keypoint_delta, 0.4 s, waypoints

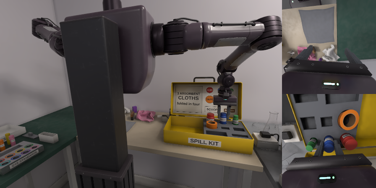R 451 340 808, 0 100 0, -94 0 35, 33. L -296 138 1045, 0 100 0, -86 0 51, 110. Base. Camera 450, -1 22 98, 100 5 0

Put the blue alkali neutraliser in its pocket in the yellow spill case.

R500511500492500502507500497 L500500500 B500500500
